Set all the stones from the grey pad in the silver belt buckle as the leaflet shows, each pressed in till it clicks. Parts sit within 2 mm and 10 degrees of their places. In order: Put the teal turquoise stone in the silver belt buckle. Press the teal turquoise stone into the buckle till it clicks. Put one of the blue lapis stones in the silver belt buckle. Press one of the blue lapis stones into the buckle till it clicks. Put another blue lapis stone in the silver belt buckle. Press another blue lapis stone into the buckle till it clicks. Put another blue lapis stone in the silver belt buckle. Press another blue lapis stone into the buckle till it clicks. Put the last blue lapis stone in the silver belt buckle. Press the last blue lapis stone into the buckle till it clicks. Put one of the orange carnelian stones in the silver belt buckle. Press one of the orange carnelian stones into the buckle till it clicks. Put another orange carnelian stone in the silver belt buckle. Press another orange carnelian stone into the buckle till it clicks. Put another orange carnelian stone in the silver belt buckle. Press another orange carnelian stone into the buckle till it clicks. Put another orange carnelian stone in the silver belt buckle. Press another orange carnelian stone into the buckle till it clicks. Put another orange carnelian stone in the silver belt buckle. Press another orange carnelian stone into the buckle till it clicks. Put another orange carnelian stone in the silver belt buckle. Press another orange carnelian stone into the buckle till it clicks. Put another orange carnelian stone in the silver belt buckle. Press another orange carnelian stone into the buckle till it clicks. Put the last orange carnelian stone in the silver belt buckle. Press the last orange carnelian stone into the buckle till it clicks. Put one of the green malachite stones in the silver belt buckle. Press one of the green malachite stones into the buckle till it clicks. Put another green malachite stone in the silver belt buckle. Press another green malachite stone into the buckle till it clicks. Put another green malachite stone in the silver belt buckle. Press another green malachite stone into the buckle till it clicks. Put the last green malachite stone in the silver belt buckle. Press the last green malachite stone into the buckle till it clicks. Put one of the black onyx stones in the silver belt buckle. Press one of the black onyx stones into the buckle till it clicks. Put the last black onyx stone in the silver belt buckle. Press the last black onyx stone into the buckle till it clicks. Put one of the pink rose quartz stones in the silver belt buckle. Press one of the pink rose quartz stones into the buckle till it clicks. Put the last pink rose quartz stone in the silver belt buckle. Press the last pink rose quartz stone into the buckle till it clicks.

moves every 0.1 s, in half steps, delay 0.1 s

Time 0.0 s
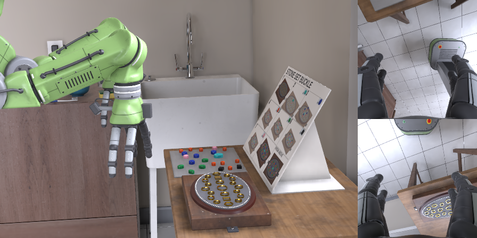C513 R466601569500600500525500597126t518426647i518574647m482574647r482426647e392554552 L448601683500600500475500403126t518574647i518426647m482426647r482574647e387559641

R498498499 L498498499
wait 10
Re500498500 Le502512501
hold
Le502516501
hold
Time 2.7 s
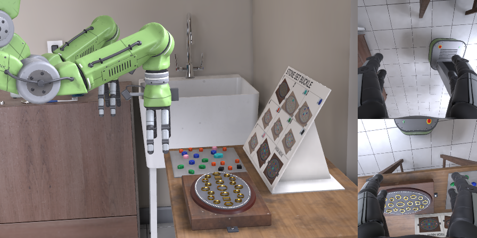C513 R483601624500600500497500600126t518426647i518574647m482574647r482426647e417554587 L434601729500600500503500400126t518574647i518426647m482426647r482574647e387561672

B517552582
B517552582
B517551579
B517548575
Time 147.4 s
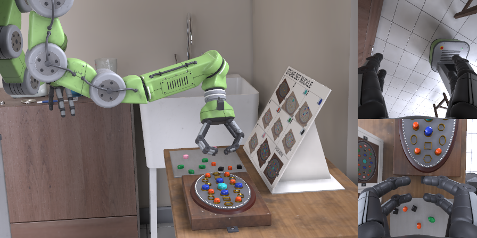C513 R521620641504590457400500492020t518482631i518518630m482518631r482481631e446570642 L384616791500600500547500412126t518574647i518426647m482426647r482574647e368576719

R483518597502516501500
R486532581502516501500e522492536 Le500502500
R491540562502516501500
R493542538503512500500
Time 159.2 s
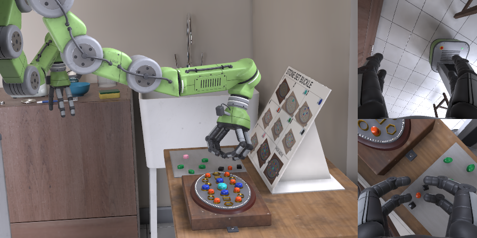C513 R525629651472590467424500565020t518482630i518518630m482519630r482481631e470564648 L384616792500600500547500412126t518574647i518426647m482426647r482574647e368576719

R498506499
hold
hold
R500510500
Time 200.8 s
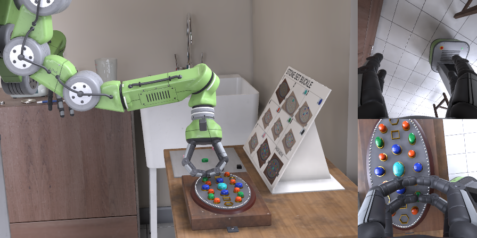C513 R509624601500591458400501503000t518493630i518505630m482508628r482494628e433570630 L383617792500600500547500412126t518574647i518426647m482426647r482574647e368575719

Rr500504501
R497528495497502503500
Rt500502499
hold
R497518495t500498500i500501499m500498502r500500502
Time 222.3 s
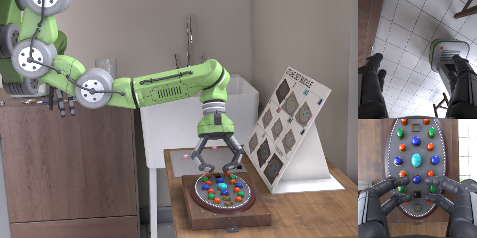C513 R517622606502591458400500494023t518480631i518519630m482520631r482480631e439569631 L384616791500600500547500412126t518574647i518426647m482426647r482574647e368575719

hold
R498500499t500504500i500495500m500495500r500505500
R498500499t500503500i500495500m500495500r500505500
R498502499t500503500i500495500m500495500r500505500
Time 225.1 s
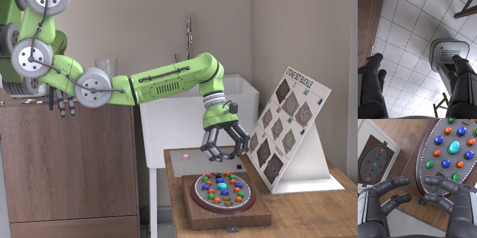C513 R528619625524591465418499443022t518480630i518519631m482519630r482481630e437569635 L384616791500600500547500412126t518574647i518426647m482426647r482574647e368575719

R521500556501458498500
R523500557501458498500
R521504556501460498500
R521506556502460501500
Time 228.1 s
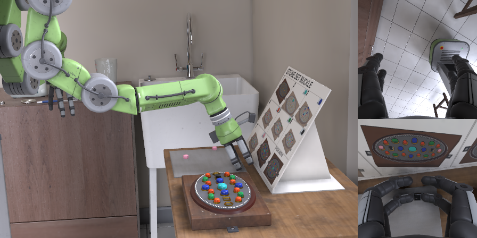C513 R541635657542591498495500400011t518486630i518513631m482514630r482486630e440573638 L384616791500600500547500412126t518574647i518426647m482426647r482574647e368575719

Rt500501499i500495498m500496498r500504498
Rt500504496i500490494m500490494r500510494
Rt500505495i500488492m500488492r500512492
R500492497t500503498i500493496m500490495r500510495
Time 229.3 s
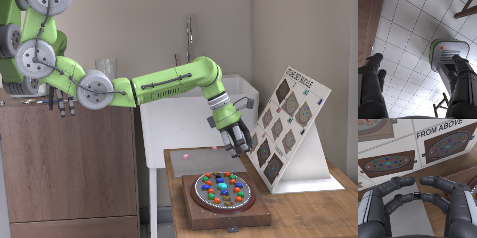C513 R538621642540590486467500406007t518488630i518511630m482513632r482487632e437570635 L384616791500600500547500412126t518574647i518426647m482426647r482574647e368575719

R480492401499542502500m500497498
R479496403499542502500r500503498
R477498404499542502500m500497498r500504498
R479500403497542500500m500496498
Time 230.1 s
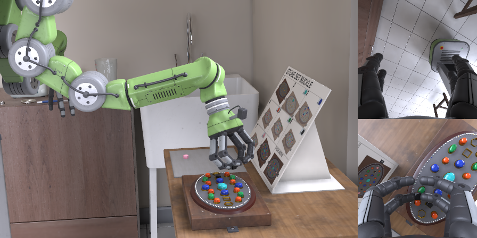C513 R529619602525591467420501440007t518488630i518512630m482513631r482487631e437570628 L384616791500600500547500412126t518574647i518426647m482426647r482574647e368575719

R475498407497540500500r500504497
R475498407497540500500m500495497
R476500409499542502500r500505498
R477502417500542500500
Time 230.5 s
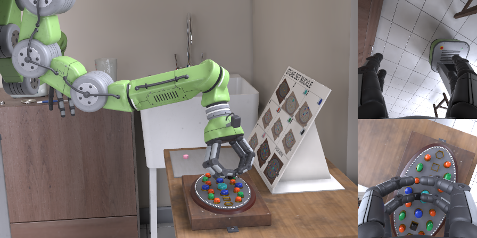C513 R524619583515591461406500465007t518488630i518512630m482513631r482487630e441569624 L384616791500600500547500412126t518574647i518426647m482426647r482574647e368575719

R480504430500540500500
R484510451499532502500
R490510468497524500500
R493510487m500494498
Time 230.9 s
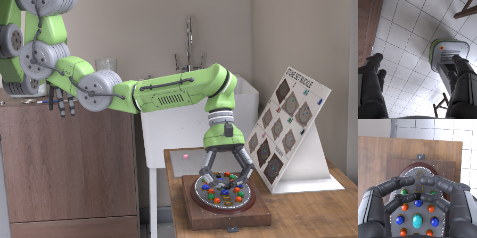C513 R520621569503591458400499491007t518488630i518512630m482513631r482487631e445568620 L384616791500600500547500412126t518574647i518426647m482426647r482574647e368575719

hold
R497498500500500500500r500506497
hold
Rm500494497
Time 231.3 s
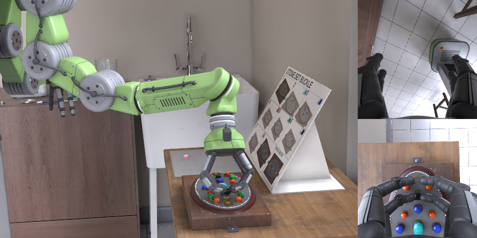C513 R520622568502591458400500494007t518488630i518512630m482512631r482487631e446568620 L384616791500600500547500412126t518574647i518426647m482426647r482574647e368575719

R497500500
R497502500
R498510499
R498516499r500507497
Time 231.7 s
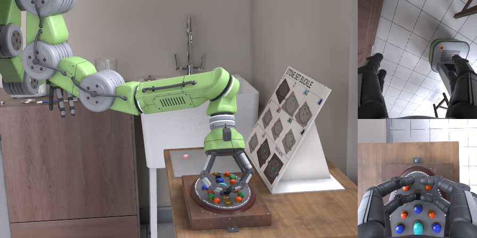C513 R520622568502591458400500494007t518488630i518512630m482512631r482487631e446569620 L384616791500600500547500412126t518574647i518426647m482426647r482574647e368575719

R498518499
R497514500
Rm500493496
hold
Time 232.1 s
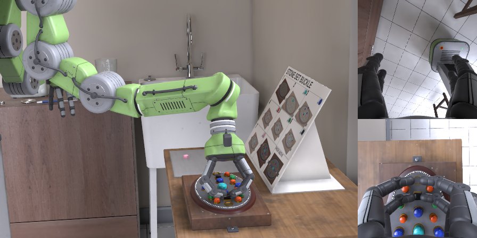C513 R520625568502591458400500494007t518488630i518512630m482513631r482488631e446570620 L384616791500600500547500412126t518574647i518426647m482426647r482574647e368575719

hold
hold
Rt500496500i500504500m500497497r500503497
Rt500492500i500508500m500502497r500498498
Rm500503497r500496498
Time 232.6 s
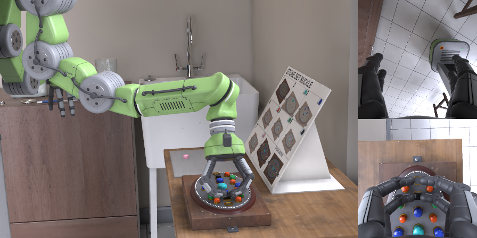C513 R520625568502591458400500494011t518486630i518513631m482513630r482488630e446570620 L384616791500600500547500412126t518574647i518426647m482426647r482574647e368575719

R497504500m500504499r500495499
Rm500504500r500494500
Rm500504501r500494502
R499500502m500504501r500495502
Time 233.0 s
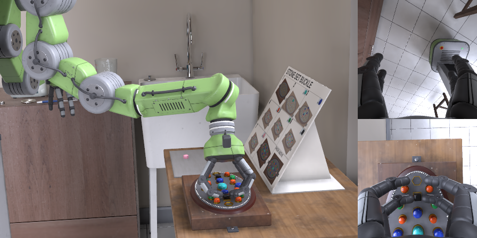C513 R520626568502591458400500494022t518481630i518519631m482516628r482484628e446570620 L384616791500600500547500412126t518574647i518426647m482426647r482574647e368575719

R499494502m500504502r500495503
R497486500m500504502r500494503
R497480500m500502502
R497480500m500500501r500500501
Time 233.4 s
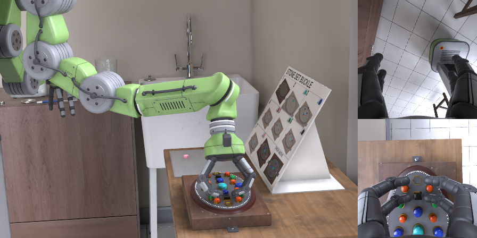C513 R520624568502591458400500494023t518480630i518519631m482520630r482479631e445569620 L384616791500600500547500412126t518574647i518426647m482426647r482574647e368575719

Rr500502500
hold
R498498499
hold
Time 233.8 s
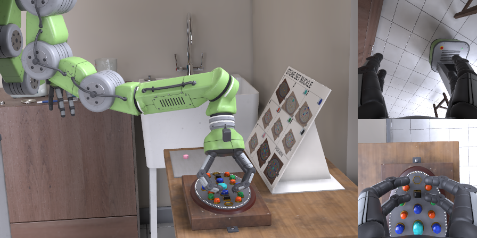C513 R520622568502591458400500494023t518480630i518519631m482520630r482480631e446569620 L384616791500600500547500412126t518574647i518426647m482426647r482574647e368575719

hold
Rr500501500
Rt500505500i500495500m500495500r500505500
R497500497r500505500
Ri500495500m500495500r500505500
Rt500503500i500495500m500495500r500505500
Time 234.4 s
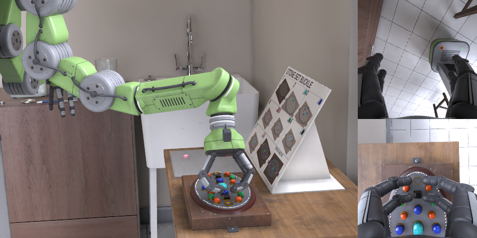C513 R520622568502591458400500494014t518485630i518515631m482515630r482485631e446569620 L384616791500600500547500412126t518574647i518426647m482426647r482574647e368575719

R498500499i500495500m500495500r500505500
Rt500503500i500495500m500495500r500505500
R497502500t500503500i500495500m500495500r500505500
R497502500t500504500i500495500m500495500r500505500
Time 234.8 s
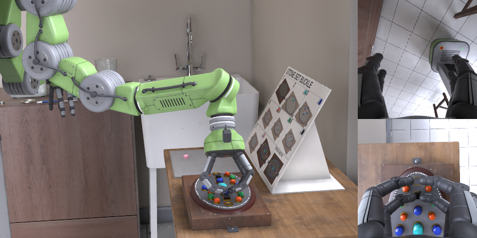C513 R520623568502591458400500494005t518488630i518509631m482510630r482491631e446569620 L384616791500600500547500412126t518574647i518426647m482426647r482574647e368575719

R498510499t500504500i500495500m500495500r500505500
R498518496t500504500m500496500
R497526495t500504500r500503500
R495534493t500500499m500499500r500501500
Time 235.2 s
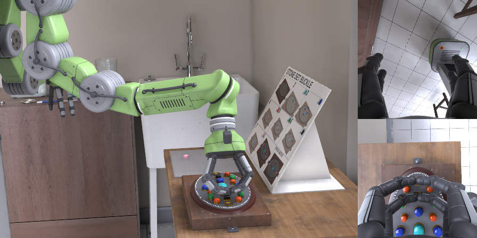C513 R520624568503591458400501494000t518492631i518506631m482507630r482494630e446569620 L384616792500600500547500412126t518574647i518426647m482426647r482574647e368575719

R495532493t500501498i500495497m500497499r500504499
hold
Rt500502499
R494528495
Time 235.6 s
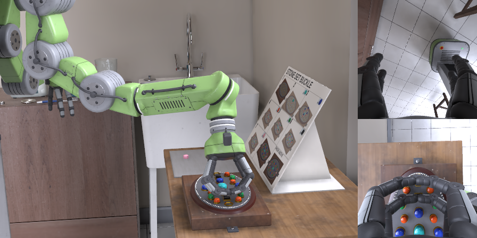C513 R520624567503591458400501494000t518492630i518504630m482508627r482494628e446569619 L384617792500600500547500412126t518574647i518426647m482426647r482574647e368575719

R494526495i500497498
R493512499t500499499i500501499m500500502r500500502
R492496506t500493500i500509500m500507503r500492503
R489480530499502502500t500489502i500514501m500512503r500488503
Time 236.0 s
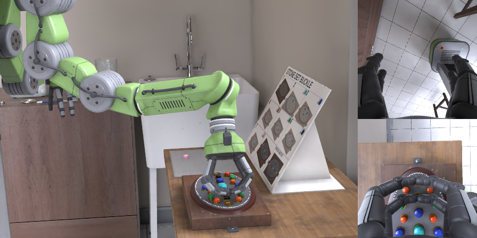C513 R520624568502591459400500494001t518490630i518507630m482508629r482492629e446569620 L384616791500600500547500412126t518574647i518426647m482426647r482574647e368575719

R485468557t500491501i500513501m500512502r500487502
R479470586498504499500m500507501r500492501
R475484604499508502500r500497500
R477496610499508502500
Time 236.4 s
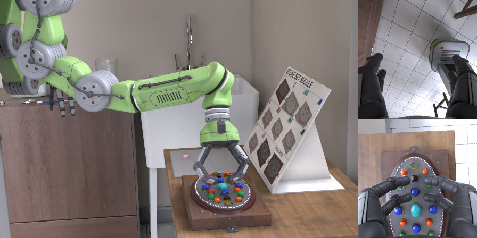C513 R516619583501591458400500497022t518481631i518519631m482519631r482480631e440569625 L384616791500600500547500412126t518574647i518426647m482426647r482574647e368575719

R479500609500508500500
R477502608502508501500
R478500606502508501500
R479500609502508501500
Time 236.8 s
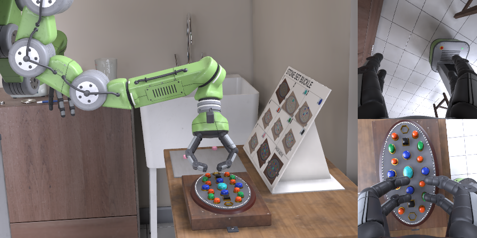C513 R512619605499590457400500502023t518481631i518520631m482519631r482480631e436570631 L384616791500600500547500412126t518574647i518426647m482426647r482574647e368575719

R477498610502508501500
R476498609502508501500
R476500609502508501500
R477500610502508501500
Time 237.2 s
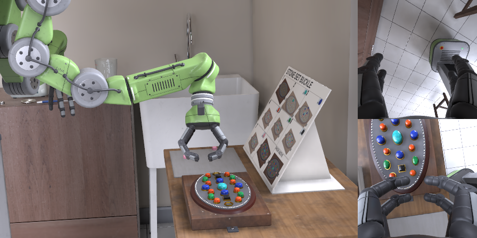C513 R507619628497590457400500508023t518481631i518520631m482519631r482480631e435569636 L384616791500600500547500412126t518574647i518426647m482426647r482574647e368575719

R479500609502508501500
R479500609503508500500
R477500608503508500500
R476500609502508501500
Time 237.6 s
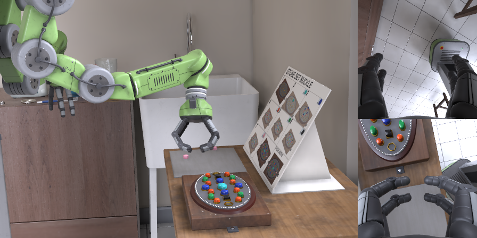C513 R503619650495590458401500513023t518481631i518520631m482519631r482480631e438567642 L384616791500600500547500412126t518574647i518426647m482426647r482574647e368575719

R477502610502506501500
R479508609503506500500
R478518603503508500500
R481532587503508500500
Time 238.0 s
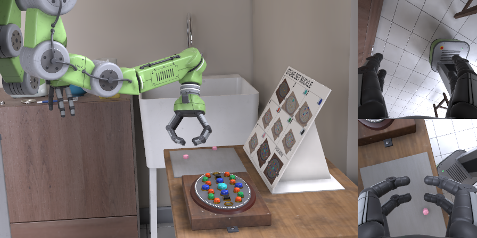C513 R499622672493590458402500518023t518481631i518520631m482519631r482480631e442566652 L384616792500600500547500412126t518574647i518426647m482426647r482574647e368575719

R484540570503508500500
R489542542503506500500
R494536521503504500500
R496520505
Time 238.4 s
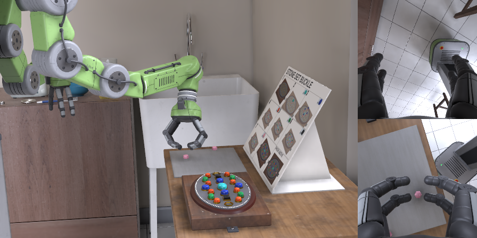C513 R497630682490590458402500522023t518481631i518520631m482519631r482480631e445569657 L384616792500600500547500412126t518574647i518426647m482426647r482574647e368575719

R500506500
hold
R498500499500500500500
hold
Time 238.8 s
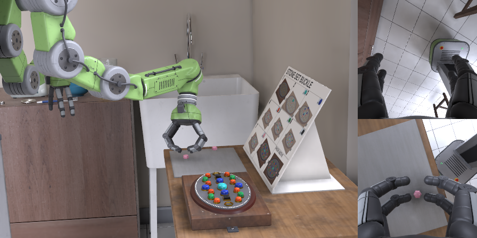C513 R497631683490591459402500522023t518481631i518520631m482519631r482480631e445570657 L384616791500600500547500412126t518574647i518426647m482426647r482574647e368575719

hold
R500504497
R501510498
R501514498
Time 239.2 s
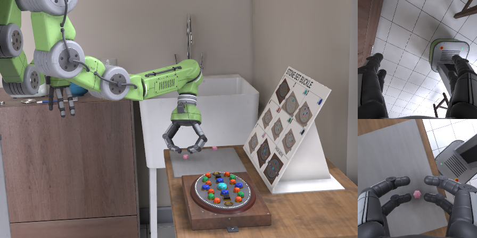C513 R497632683490590459402500522023t518481631i518520631m482519631r482480631e445570658 L384616792500600500547500412126t518574647i518426647m482426647r482574647e368575719

R501514498
hold
hold
hold
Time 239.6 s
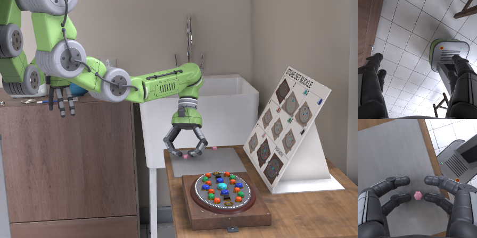C513 R497634683490591459402500522023t518481631i518520631m482519631r482480631e445571658 L384616792500600500547500412126t518574647i518426647m482426647r482574647e368575719

R497500497
Rt500504500i500497500m500497500r500503500
Rt500507500i500494500m500495500r500505500
Rm500495500r500505500
Ri500495500m500495500r500505500
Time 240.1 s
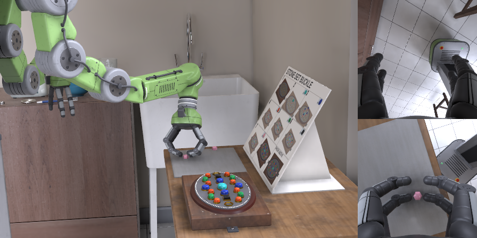C513 R497634683490591459402500522014t518486631i518516631m482516631r482484631e445571658 L384616792500600500547500412126t518574647i518426647m482426647r482574647e368575719

Rt500502498i500494497m500494497r500506497
Rt500501498
R498498499
R500490497i500499499
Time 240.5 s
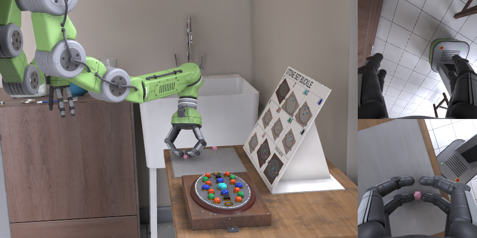C513 R497634683490591459402500522005t518488629i518510629m482514630r482486630e445571658 L384616792500600500547500412126t518574647i518426647m482426647r482574647e368575719

R499480494
R501462486m500495497r500505497
R504450473500498500500t500501499i500499499m500494497r500506497
R510446444500496500500i500498499r500507496
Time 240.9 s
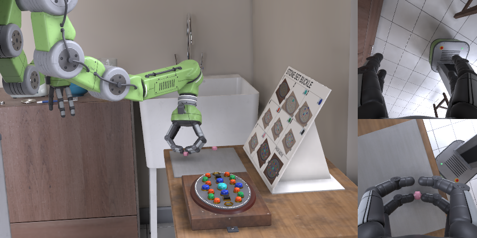C513 R497629681491591459402500522005t518488629i518509628m482514630r482486630e444568656 L384616792500600500547500412126t518574647i518426647m482426647r482574647e368575719

R513452418500494500500t500502499i500497499m500493496
R517464400499494502500m500492496r500508496
R519478394497494500500m500493496r500507496
R520492393497494500500t500498503i500505504m500498501r500502501
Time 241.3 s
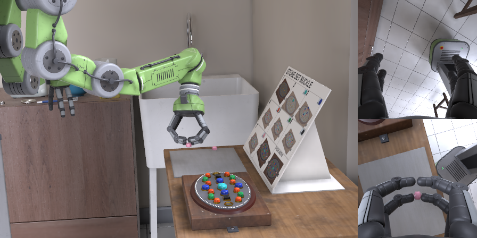C513 R500620664492591459402500518000t518490628i518507627m482514630r482486630e440566647 L384616791500600500547500412126t518574647i518426647m482426647r482574647e368575719

R520498393497492500500
R519500394497492500500i500505503r500503500
R517500393498494499500m500497499
R517500393498494499500
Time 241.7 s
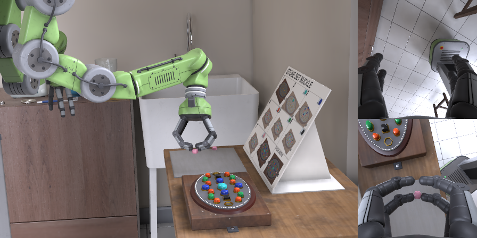C513 R505619643494591458401500513007t518488631i518512631m482514632r482486632e437568639 L384616791500600500547500412126t518574647i518426647m482426647r482574647e368575719

R519498391498492499500r500503499
R519500391
R519500391498494499500m500496498r500504498
R519500394498492499500
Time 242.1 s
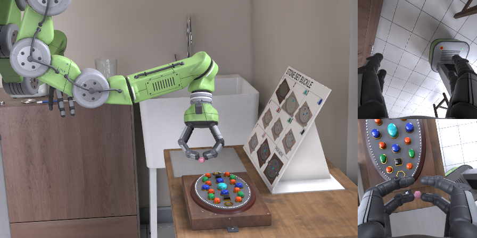C513 R508619621496591458400500509008t518488631i518512631m482514632r482486632e435570634 L384616791500600500547500412126t518574647i518426647m482426647r482574647e368575719

R519498394498492499500
R519498394498492499500m500495497
R519498394498494499500r500505497
R520500393498494499500
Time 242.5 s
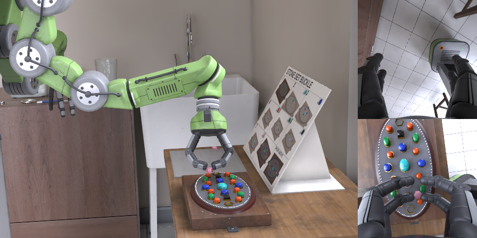C513 R513619599498591458400500504008t518488631i518512631m482514632r482486632e438571629 L384616791500600500547500412126t518574647i518426647m482426647r482574647e368575719

R519500391498492499500m500495497
R517498393498492499500m500494497
R518498396498492499500
R517500406498494499500m500494496r500506496
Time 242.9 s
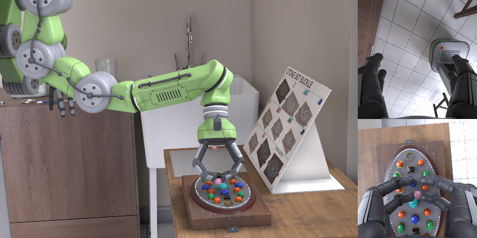C513 R517619577500591458400499499008t518488631i518512631m482514631r482486632e443570622 L384616791500600500547500412126t518574647i518426647m482426647r482574647e368575719

R516502417498494499500
R511506439498494499500r500507496
R506510461m500493496r500507496
R502506481
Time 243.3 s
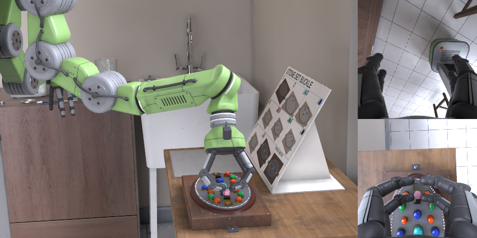C513 R520621562501591458400499495008t518488631i518512631m482514631r482486631e448569617 L384616791500600500547500412126t518574647i518426647m482426647r482574647e368575719

R501500493500498497500r500508496
Rr500508495
Rm500492496
Rr500509495
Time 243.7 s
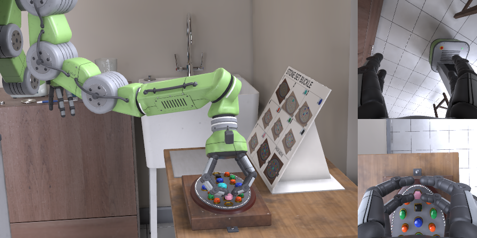C513 R520621560502591458400500494008t518488631i518512631m482514631r482486631e448569617 L384616791500600500547500412126t518574647i518426647m482426647r482574647e368575719

hold
R497500500
R497508500
R496516502m500491496r500510495
R497516500
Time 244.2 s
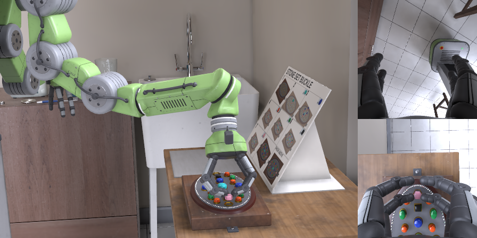C513 R520623561502591458400500494008t518488631i518512631m482514631r482486631e447570617 L384616791500600500547500412126t518574647i518426647m482426647r482574647e368575719

R499510502
R499506502m500490495r500510494
R497502500
Rr500511494
